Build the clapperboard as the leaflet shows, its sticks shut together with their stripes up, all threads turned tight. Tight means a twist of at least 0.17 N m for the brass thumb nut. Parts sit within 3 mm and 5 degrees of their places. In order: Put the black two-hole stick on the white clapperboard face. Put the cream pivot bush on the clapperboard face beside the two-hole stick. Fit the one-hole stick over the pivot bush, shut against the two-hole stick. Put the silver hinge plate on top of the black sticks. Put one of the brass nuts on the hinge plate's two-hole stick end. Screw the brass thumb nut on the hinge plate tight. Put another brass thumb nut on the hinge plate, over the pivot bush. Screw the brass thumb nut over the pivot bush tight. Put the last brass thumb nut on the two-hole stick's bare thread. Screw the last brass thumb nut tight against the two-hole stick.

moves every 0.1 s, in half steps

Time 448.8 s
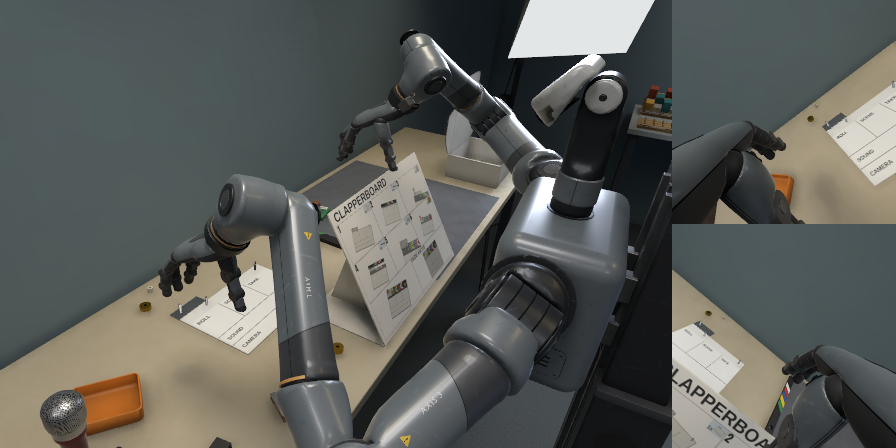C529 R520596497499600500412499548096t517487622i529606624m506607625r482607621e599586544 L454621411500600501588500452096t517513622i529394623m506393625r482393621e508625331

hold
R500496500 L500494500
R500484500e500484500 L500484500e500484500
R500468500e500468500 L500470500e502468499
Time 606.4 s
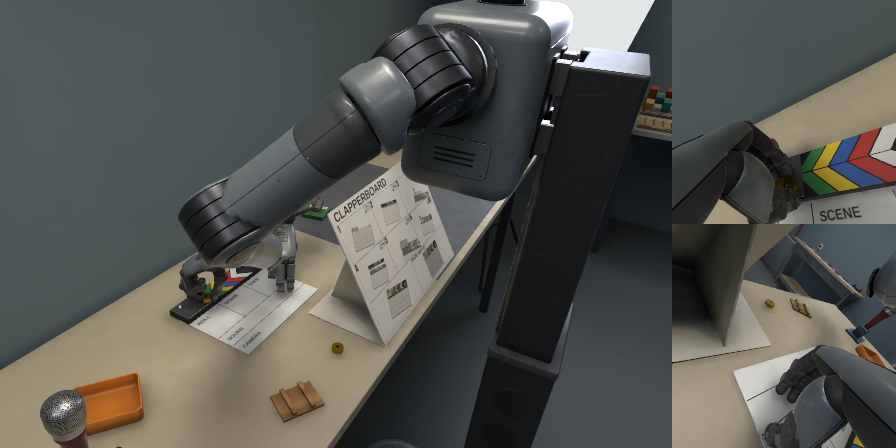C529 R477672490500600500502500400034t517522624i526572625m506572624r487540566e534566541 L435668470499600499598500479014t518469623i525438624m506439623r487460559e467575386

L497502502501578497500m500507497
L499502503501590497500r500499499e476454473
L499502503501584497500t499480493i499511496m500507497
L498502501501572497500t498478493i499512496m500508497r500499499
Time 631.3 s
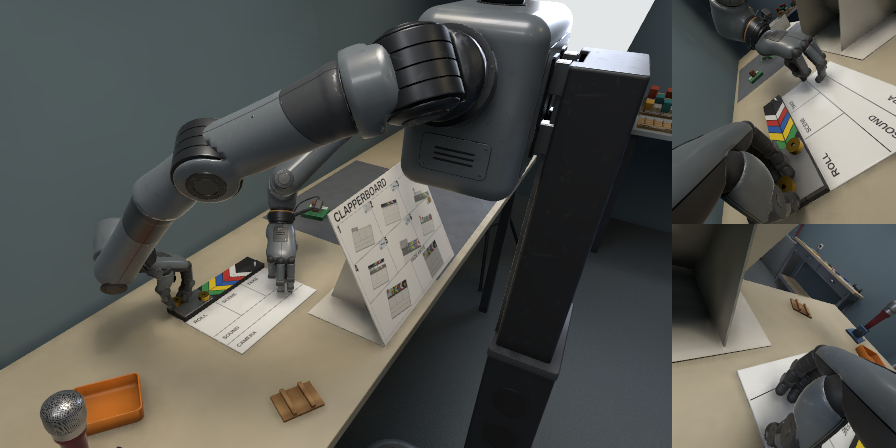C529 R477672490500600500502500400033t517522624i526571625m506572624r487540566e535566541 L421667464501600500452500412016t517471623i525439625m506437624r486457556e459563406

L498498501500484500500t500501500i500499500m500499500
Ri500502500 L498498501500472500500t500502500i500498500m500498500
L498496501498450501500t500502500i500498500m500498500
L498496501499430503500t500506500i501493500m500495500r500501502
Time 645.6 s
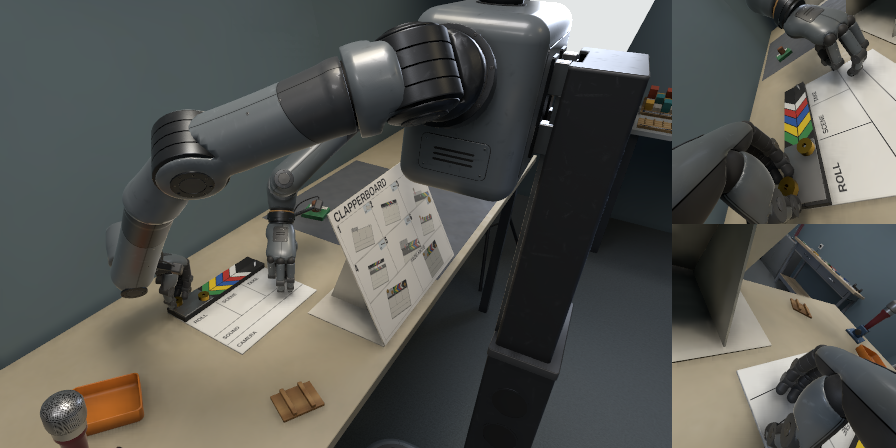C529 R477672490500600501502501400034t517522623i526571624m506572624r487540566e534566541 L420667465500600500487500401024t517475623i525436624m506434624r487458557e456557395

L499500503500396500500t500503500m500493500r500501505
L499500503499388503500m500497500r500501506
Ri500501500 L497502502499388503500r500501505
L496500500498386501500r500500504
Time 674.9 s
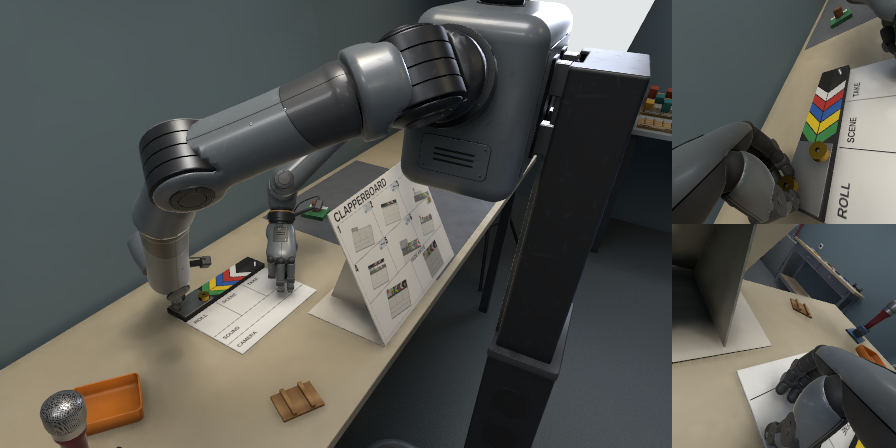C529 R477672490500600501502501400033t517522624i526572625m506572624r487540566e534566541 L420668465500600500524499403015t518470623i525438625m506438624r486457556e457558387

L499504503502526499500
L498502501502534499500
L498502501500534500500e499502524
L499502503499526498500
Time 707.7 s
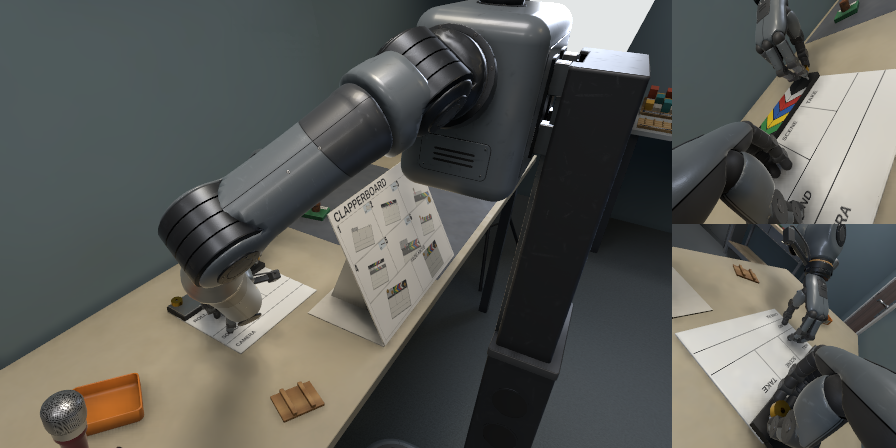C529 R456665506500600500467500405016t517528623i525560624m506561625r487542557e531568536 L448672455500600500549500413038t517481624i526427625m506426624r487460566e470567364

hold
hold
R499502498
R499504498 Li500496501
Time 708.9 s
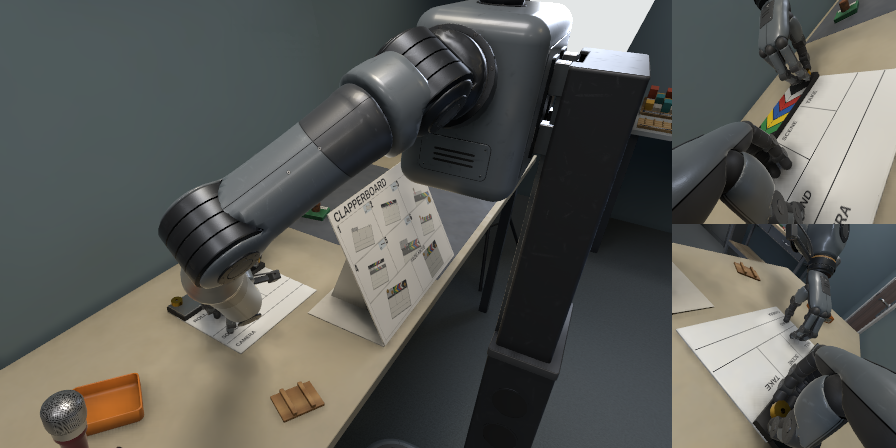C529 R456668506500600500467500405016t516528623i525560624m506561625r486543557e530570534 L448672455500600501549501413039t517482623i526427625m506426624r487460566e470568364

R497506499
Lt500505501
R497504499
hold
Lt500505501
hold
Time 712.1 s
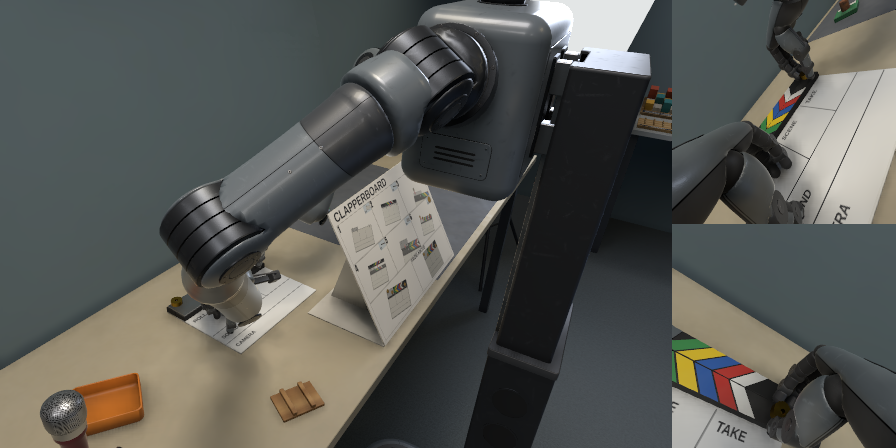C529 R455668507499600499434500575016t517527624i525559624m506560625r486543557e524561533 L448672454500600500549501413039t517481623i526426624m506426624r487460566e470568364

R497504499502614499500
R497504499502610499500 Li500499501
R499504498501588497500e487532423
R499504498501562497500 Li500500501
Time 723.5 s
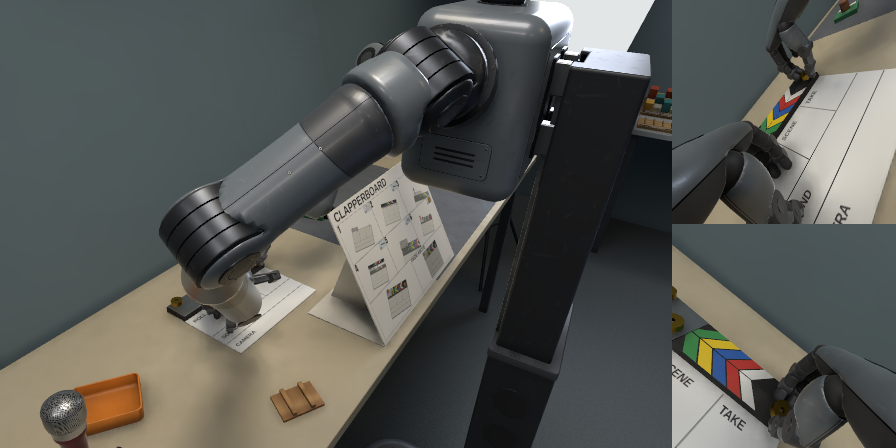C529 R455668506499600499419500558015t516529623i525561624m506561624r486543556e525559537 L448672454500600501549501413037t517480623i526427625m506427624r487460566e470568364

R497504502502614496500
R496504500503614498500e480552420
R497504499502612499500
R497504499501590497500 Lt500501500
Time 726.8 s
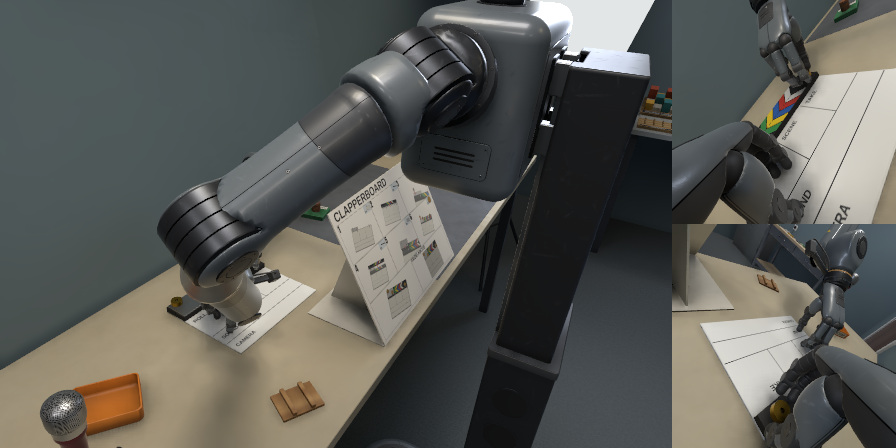C529 R456667506500600500485500401034t517521623i526572624m506572624r487540566e526571527 L448672454500600500549500413036t517479624i526426625m506427624r487460566e469567364

hold
Rt500502500i500499500m500498500 Lt500502500
Rt500505500i500496500m500496500
R496502500m500496500
Rt500504500i500496500m500496500
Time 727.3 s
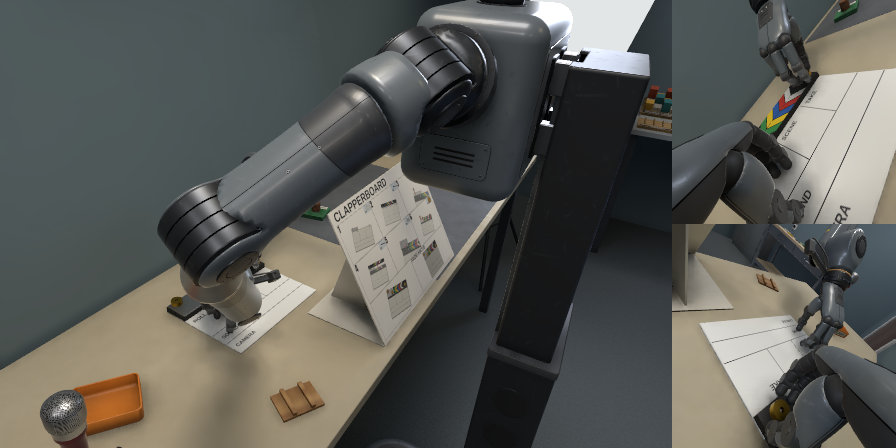C529 R456668507500600500485500401027t517525623i526569624m506569624r487540566e526571527 L448672454500600500549500413037t517480624i526426625m506427624r487460566e470567364

Rt500504500i500496500m500496500 Lt500502500
Rm500496500
Rt500503500i500496500m500496500
Rt500503500i500496500m500496500
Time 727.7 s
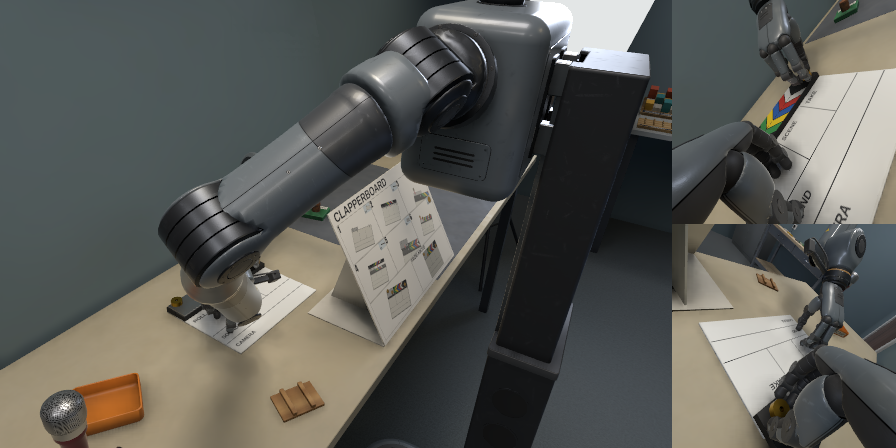C529 R456668507500600500485500401019t517528624i525565624m506564624r487540566e526571527 L448672454500600501549501413037t517480623i526427625m506427624r487460566e470568364

Rt500499500m500495500
Rt500503500i500500499m500499500
Rt501509497i500498499m500497498r500500498 Li500499500
Rt501516495i500495498m500495497r500500497
Rt501513496
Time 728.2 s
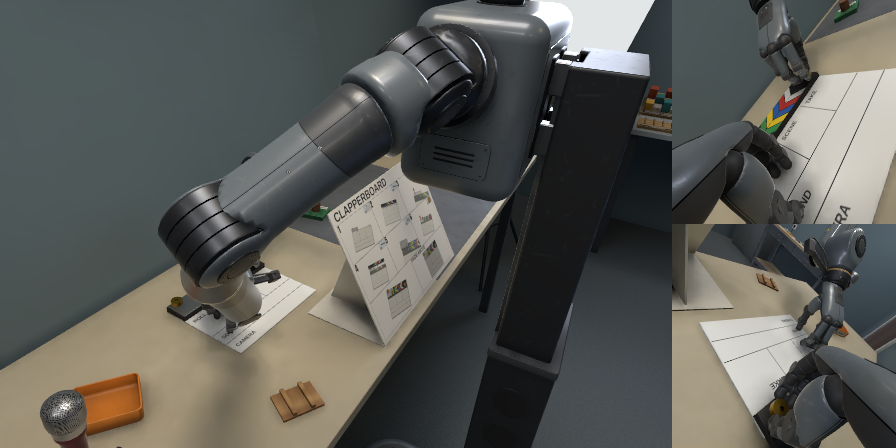C529 R456668507500600500485500401016t517531623i525564624m506563624r487540564e526571527 L448672454500600500549500413037t517480623i526426624m506427624r487460566e470567364

Rm500494498r500500497 Lt500503500
Ri499494499r500500497 Lt500503501
R497502499t501512497
R497502499500502500500r500500497 Lm500499501
R497502499500516500500i499494498
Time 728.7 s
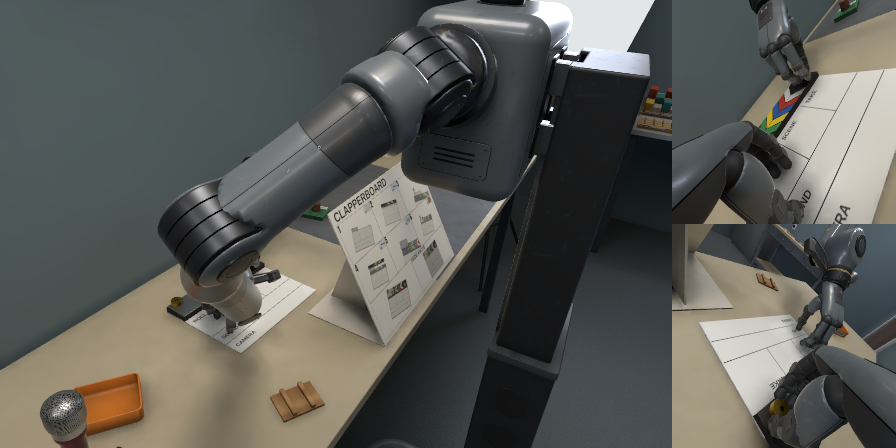C529 R456668507500600500484500401016t517530623i525563624m506562624r487540561e526571527 L448672454500600500549500413037t517480624i526426624m506427624r487460566e469567364

R497502499500532500500t501513496m500494497r500501497
R497504499500552500500t502514496 Li500500501
R497504499500570500500 Lm500499500
R497504499502590499500r500501499
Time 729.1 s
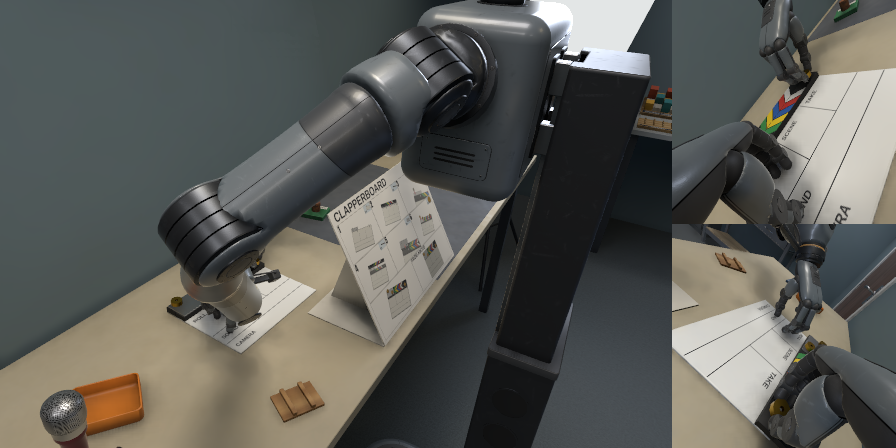C529 R456668507500600500450500414016t517530623i525563624m506562624r487541558e533568539 L448672454500600500549500413037t517480624i526427625m506427625r487460566e470567364

R496504498502606499500
R495504496500614500500
R494502494498614501500r500501499e452434495 Li500499500
R493502497500614500500e442450472
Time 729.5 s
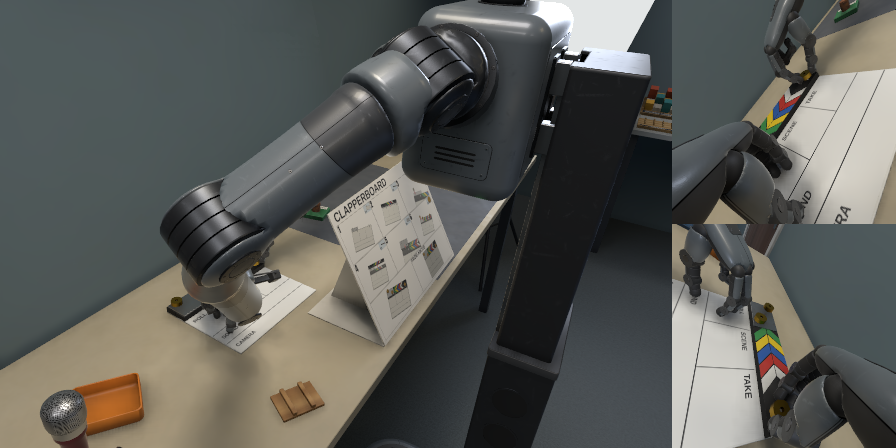C529 R455668506500600499403499478016t516529623i525562624m506562623r487542557e532557544 L448672455500600500549500413037t517480624i526427625m506426624r487460566e470567364

R496504500502614499500e464492469 Li500498500
R497504499503614498500
R497504499502616496500
R496504500502616496500e479546440
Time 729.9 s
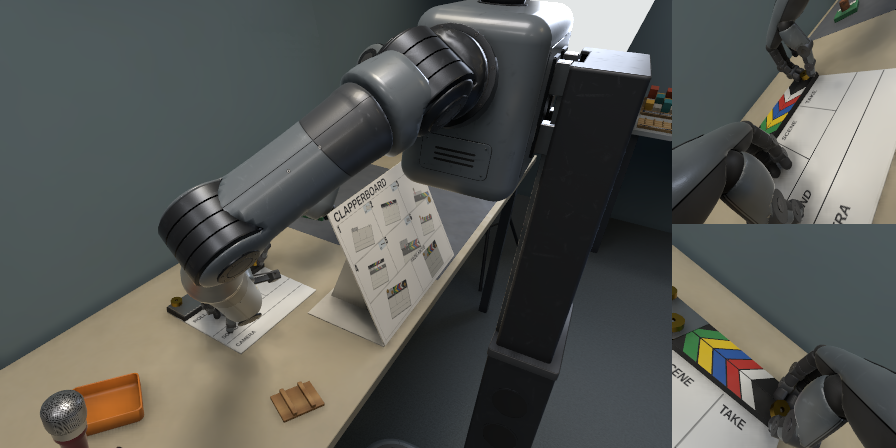C529 R455668506499600499419500559016t516530623i525562624m506562623r486543556e526560537 L448672454500600500549500413037t517479624i526426625m506426624r487460566e470567364

R497504502502614496500
R497504502503614498500e479550418 Lt500504500
R498504501503610498500
R498504501502588499500 Lm500501500
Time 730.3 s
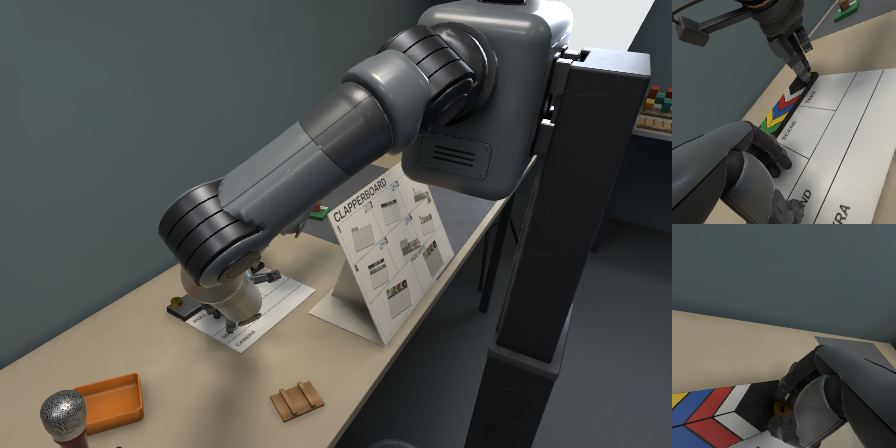C529 R455668506499600500489500599016t516530623i525562624m506562623r486543556e522569521 L448672454500600500549500413037t517479623i526426625m506426624r487460566e470567364

R498504501501564497500
R500504500501534497500
hold
Lt500504501
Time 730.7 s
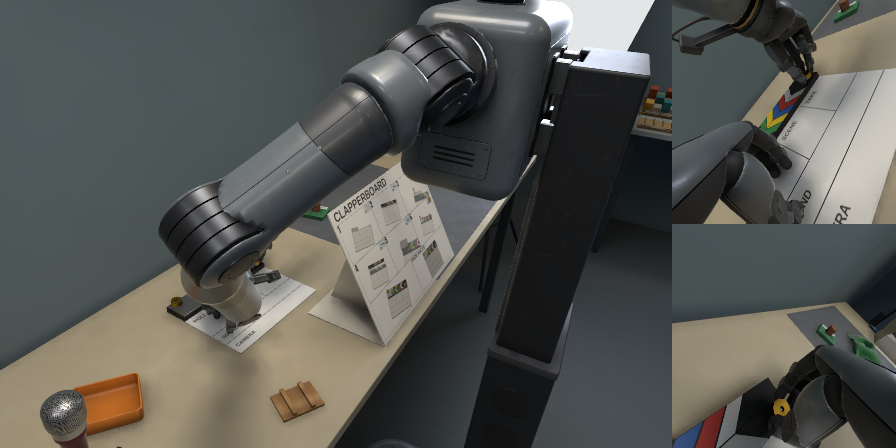C529 R455668506500600500519500598016t517530623i525563624m506562623r486543556e521573513 L448672454500600501549501413037t517480623i526426625m506426624r487460566e470567364

R498504501500500500500
hold
Rt502511497i500496499m500496499
R498502501500496500500t501504499i500499500m500499500
R500500500500494500500t500499500i500501500m500501500
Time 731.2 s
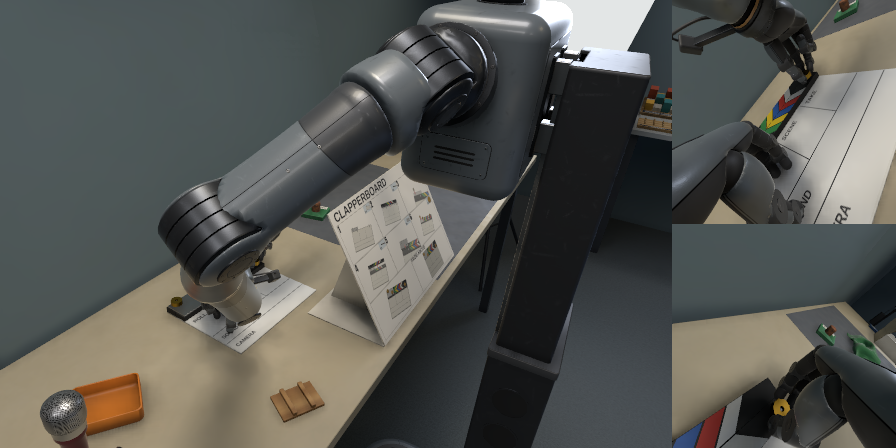C529 R455668506500600500518500598016t517530623i525563624m506562624r486543556e521573513 L448672454500600500549500413037t517480624i526426625m506426624r487460566e470567365

R500498500500484500500t500499500i500501500m500501500e498488523
R497498499500470500500t500498500i500502500m500502500
R497498499500450500500t500498500i500502500m500502500
R497496499500430500500t500494500i501506500m500507500r500499502 Li500498501
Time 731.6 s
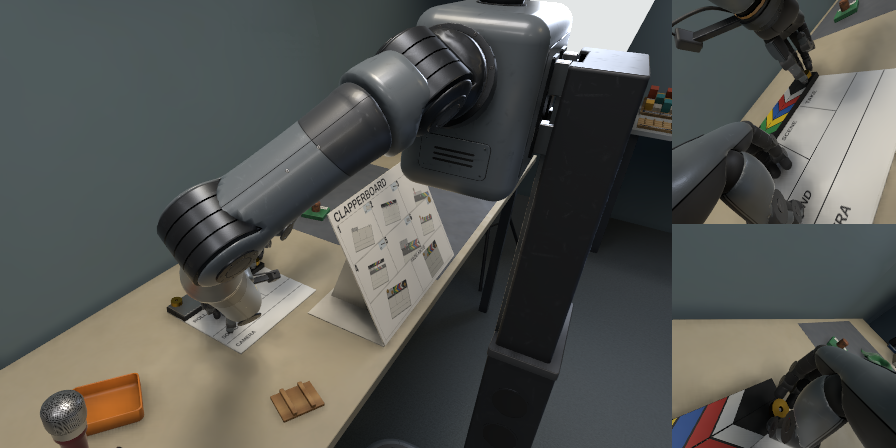C529 R455667506500600500496500600021t517527623i525566624m506565624r486543556e521570520 L448672454500600500549500413037t517480624i526427625m506427624r487460566e469567364

R497498499498408501500m500508500r500499505e511458571 Lt500505500
R497502499497394499500m500506500r500497506
R498502501497388499500i500502500r500498506e517448568
R500502500498386501500r500499505
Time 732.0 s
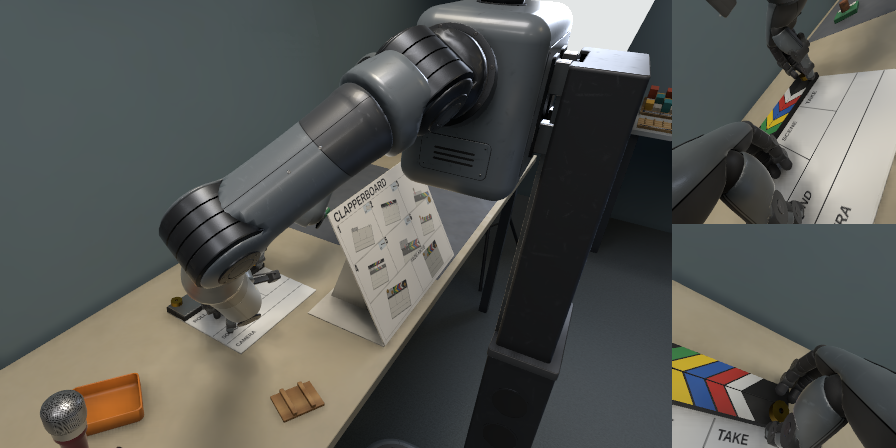C529 R455667506500600500429500571032t517522623i526571624m506572624r487540562e524560534 L448672455500600501548501413037t517481623i526427625m506427624r487460566e470568364

R499502498498386501500r500500504e520458551
R499502498498386501500
R497500499497386499500 Lt500503501
R500502500497384499500 Li500497501
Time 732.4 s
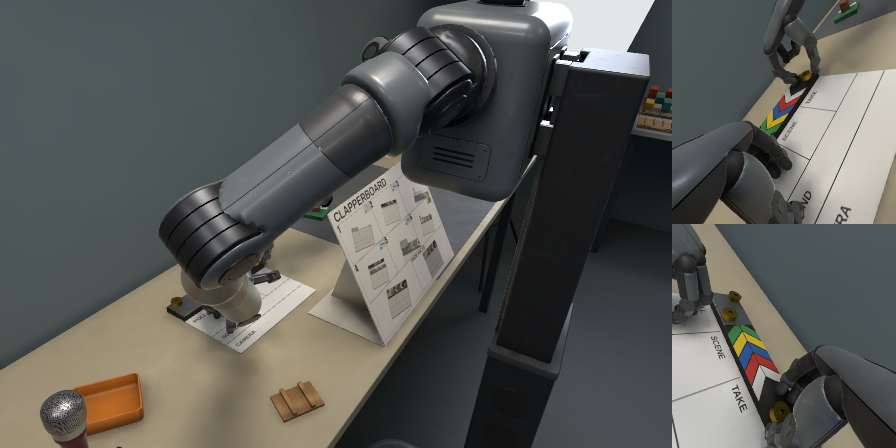C529 R455667505500600500400500493033t517522623i526571624m506572624r487540566e530555544 L448672455500600501549501413037t517481623i526427625m506427624r487460566e470568364

R500502504497384499500 Li500496500
R502504511498386501500
R498504508498388501500
R498504504497390499500
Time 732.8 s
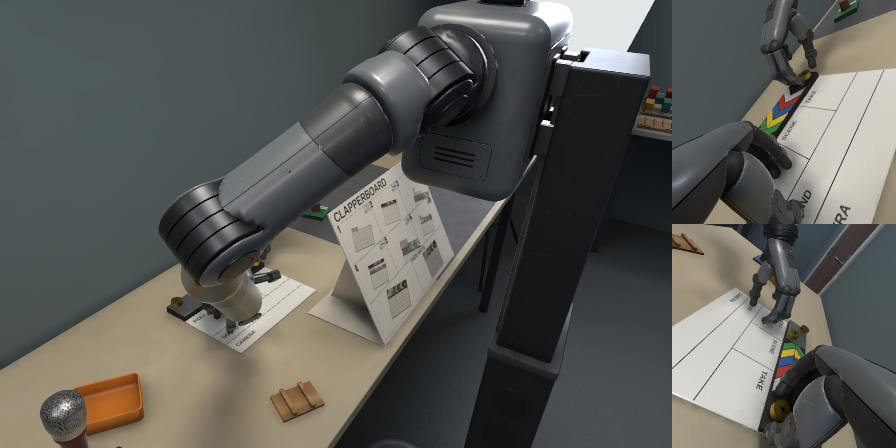C529 R456668507500600501440500420033t517522623i526571624m506572624r487540566e534566542 L448672454500600500549500413037t517480624i526426624m506427624r487460566e469567364

R494500502497412499500
R493498500498440501500
R494500499500468500500 Li500497501m500499500
hold
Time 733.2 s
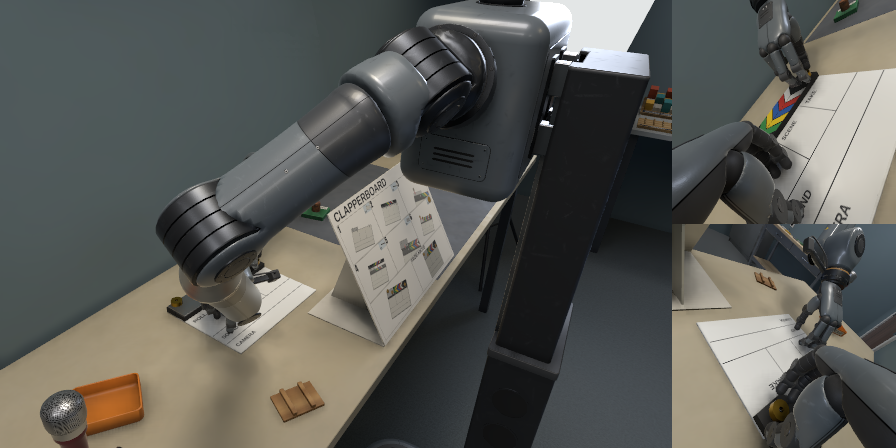C529 R456668507500600500484500401033t517522623i526571624m506572624r487540566e527571528 L448672454500600500549500413037t517480624i526426624m506427624r487460566e469567365

R498500501 Lt499504500
hold
hold
hold
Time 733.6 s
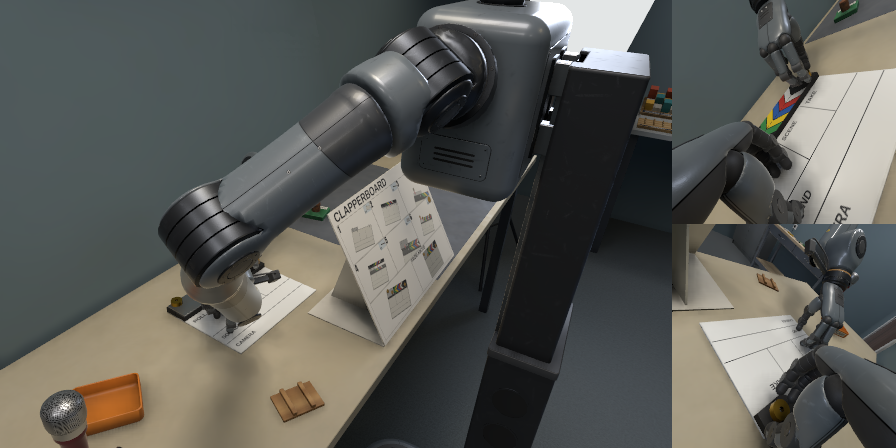C529 R456667507500600500485500401033t517522623i526571624m506572624r487540566e526571528 L448672454500600501549501413037t517480623i526427625m506426624r487460566e470568364

hold
R497502499t500504500i500497500m500496500
hold
Rt499504500
Rt499504500i500497500m500496500
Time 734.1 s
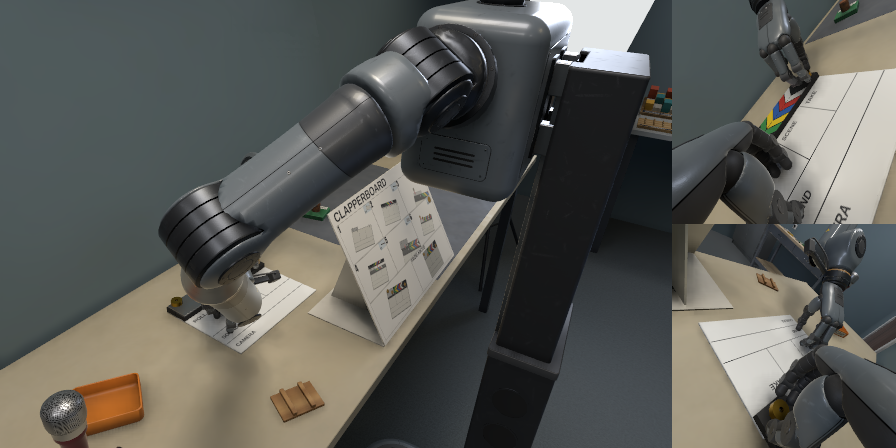C529 R456667507500600500485500401026t517526623i526569624m506568624r487540566e526571528 L448672454500600501549501413037t517480623i526427625m506426624r487460566e470568364

Ri500497500m500496500
Rt500503500i500497500
Rt500503500i500497500m500496500
Rt500501500i500497500m500496500
Rt500499500i500497500m500501500 Lt499504501
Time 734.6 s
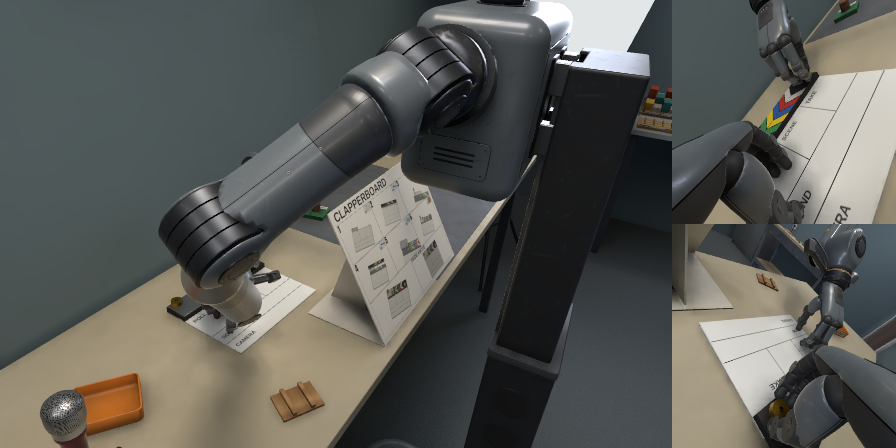C529 R456667507500600500485500401019t516528624i525564624m506564625r487540566e526571528 L448672454500600501549501413037t517480623i526427625m506426624r487460566e470568364

Ri500497500
R498504501t500502500i500501500m500499500
Rt501508498i500499499m500496499r500500499
R498502501t501510498i500497499m500494499r500500497
Rt501508498m500496499
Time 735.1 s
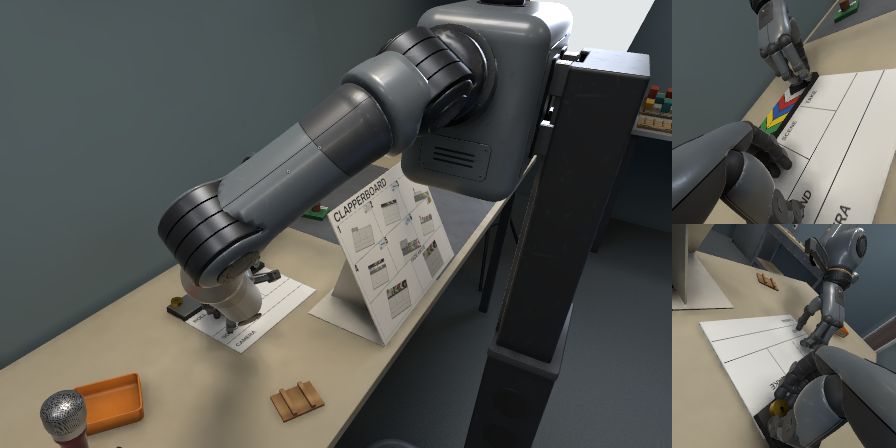C529 R456668507500600500485500401017t517530623i525564624m506563624r487540565e526571527 L448672454500600500549500413037t517480624i526427625m506426624r487460566e470567364

Rt501508498i500496499m500495498r500500497
R499502498t501510498i500496499r500500497 Li500496500
Rm500495498
Rt501511497i500496499m500494498r500500497
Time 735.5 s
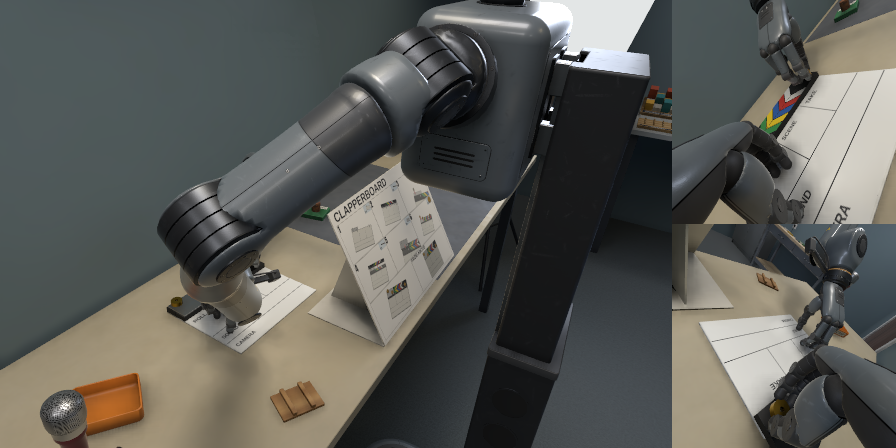C529 R456668507500600500485500401016t517530623i525563624m506563624r487540561e526571528 L448672454500600500549500413037t517480624i526426624m506426624r487460566e469567364

R499504498500508500500r500500497
R499504498500522500500 Lm500501500
R497502499499542498500t502512497i500495499r500501498
R497504499499562498500t502514496m500494498 Li500497501
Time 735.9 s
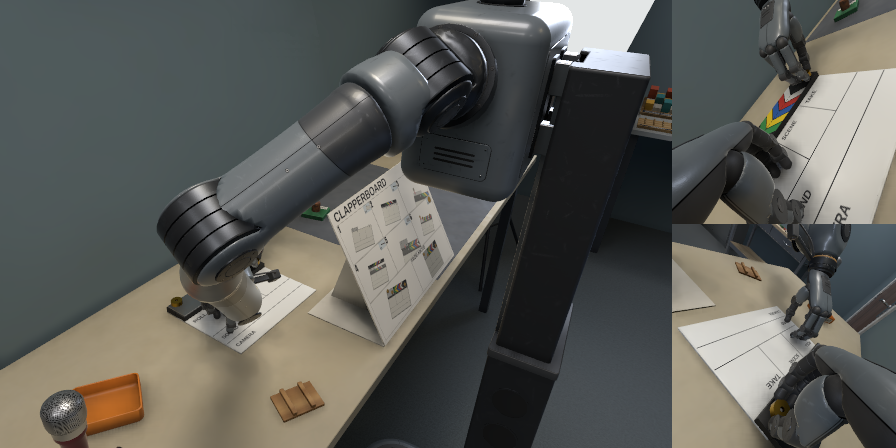C529 R456668507500600500462500407016t516530623i525563624m506562624r487541558e529569533 L448672454500600500549500413037t517480624i526426624m506426624r487460566e469567365

R497504499500582500500t502515496i500494499m500493498r500501499
R497504499502600499500r500501499 Lt500505500
R496504498502610499500r500501499
R494504494500614500500m500493497r500501499
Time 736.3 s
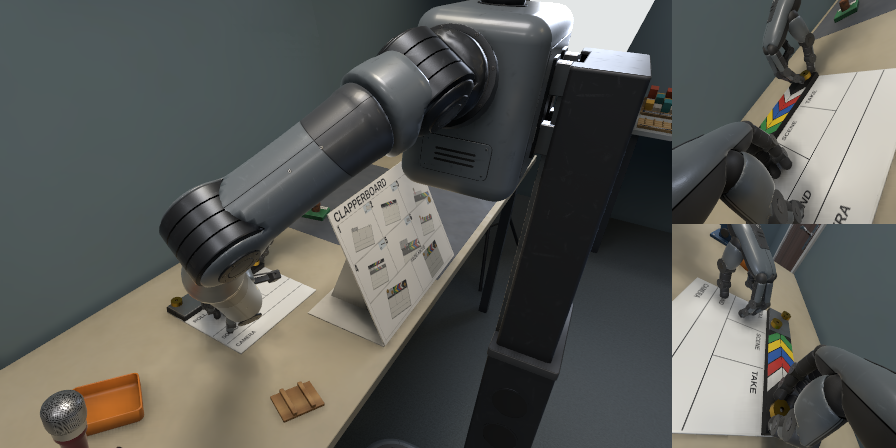C529 R455668506500600500410500457016t516530623i525562624m506562624r487542557e535562545 L448672454500600500549500413037t517480623i526427625m506427624r487460566e470567364

R495504496500614500500e444440483
R494504499500616500500e455476469
R497504502503616498500
R498504501503614498500
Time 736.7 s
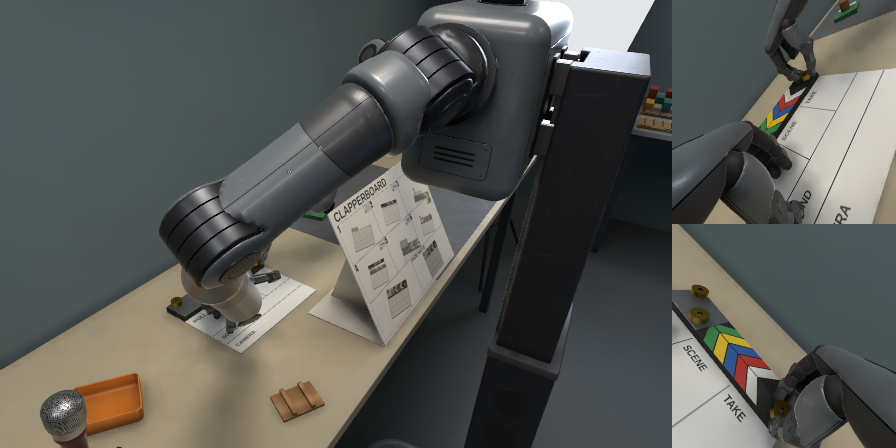C529 R455668506499600499408500540016t515529624i525561624m506562624r487542557e527556540 L448672454500600501549501413037t517480623i526427625m506427624r487460566e470568364

R498504501503614498500
R498504501502614496500e482552438
R498504501502614496500
R498504501502616499500e482550415
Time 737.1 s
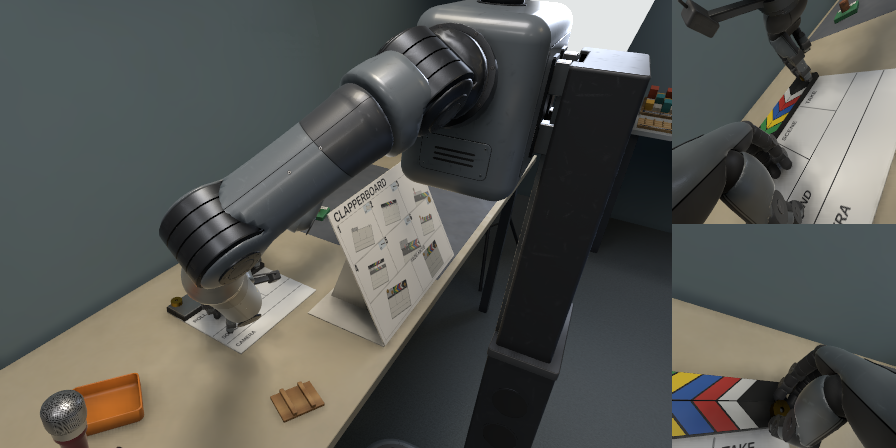C529 R455668506500600499470501595015t516530624i525562624m506562624r487542557e524566528 L448672454500600501549501413037t517480623i526426625m506427624r487460566e470568364

R498504501502602499500 Lt499504501
R500504500501576497500
R500504500501546497500
R500504500502520499500
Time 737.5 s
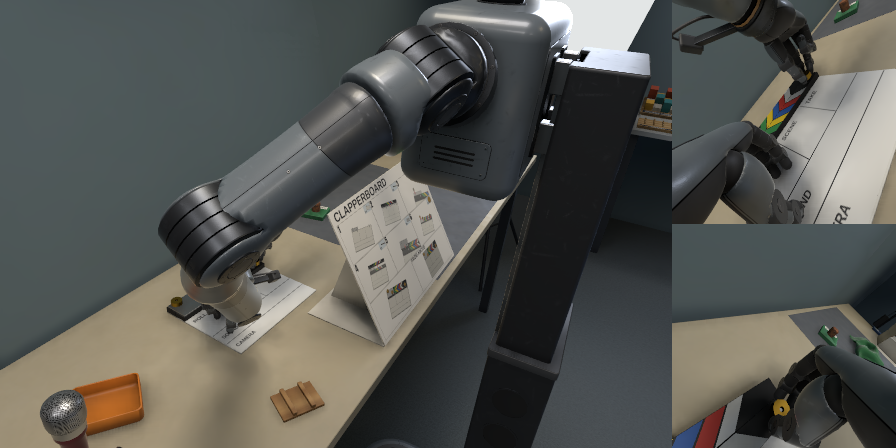C529 R455668506500600500518500598015t516530624i525562624m506562624r487542557e521573514 L448672454500600501549500413037t517480624i526426625m506427624r487460566e470567364

hold
hold
R500502500499496498500t502511496i500496498m500495498
R500500500499492498500t501504499i500499499m500498499
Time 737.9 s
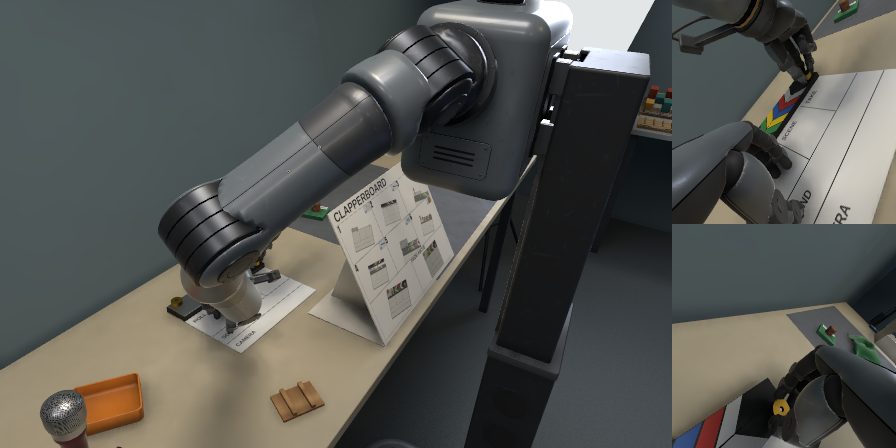C529 R455668506500600500518500598016t517530623i525563624m506562624r487542557e521573513 L448672454500600500549500413037t517480624i526426625m506427624r487460566e470567364

R498498501500484500500t500499500i500501500m500501500
R497496499500470500500t499499500e501486532
R497496499500448500500t499498500i500501500m500502500
R497498499498428501500t499498500i500502500m500502500
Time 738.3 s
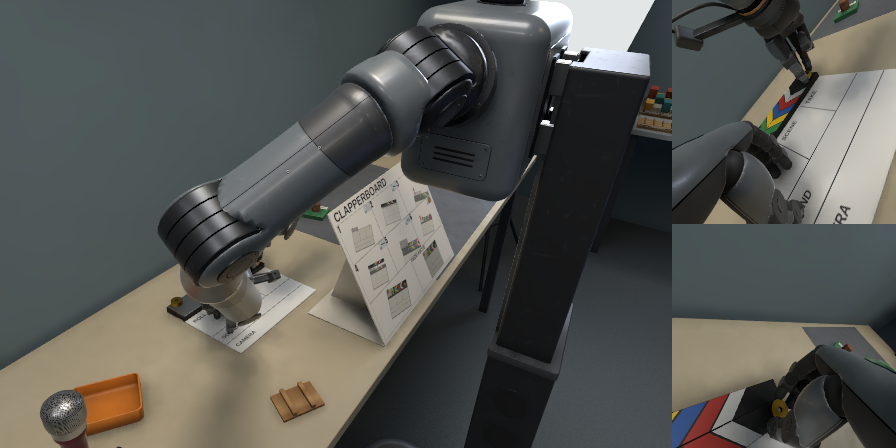C529 R455667506500600500489500599020t517528624i525565624m506564624r487542557e522570520 L448672454500600500549500413037t517480624i526426625m506427624r487460566e470567364

R497500499498408501500t500495500i501505500m500506500r500499502e511460571 Lt499505500
R498502501500394500500t500494500i501507500m500507500r500499505
R498502501500388500500m500506500r500498506e517448568
R499502498497386499500r500499506
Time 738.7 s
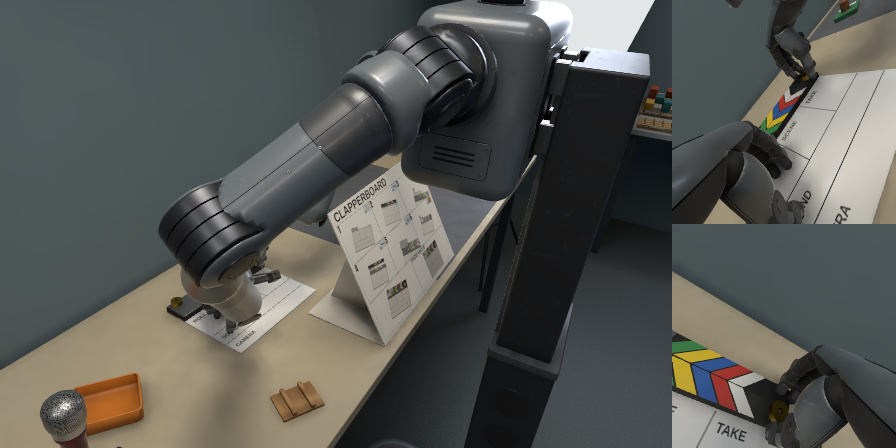C529 R455667506500600501422499563033t517522624i526571624m506571624r487540562e525561534 L448672454500600501549501413037t517480623i526427625m506427624r487460566e470567364

R499502498497384499500r500499505e520456551
R499502498498384501500r500500504
R498502501497384502500 Li500496500
R500504500497386499500 Lt500504500
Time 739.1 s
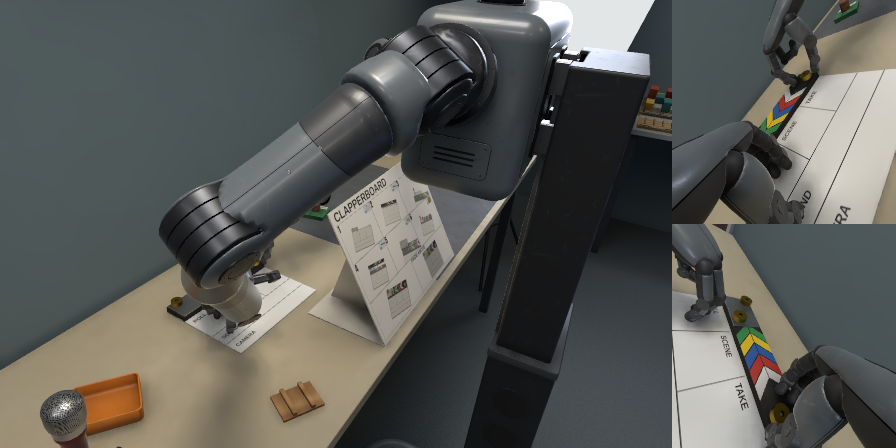C529 R455667506499600500402499483034t517521624i526572624m506572624r487540566e530556544 L448672454500600501549501413037t517480623i526426624m506427624r487460566e470568364

R502504506499386498500
R501502509499384498500
R501504509497386499500
R499502503497390499500 Lt500503501i500496501m500499501
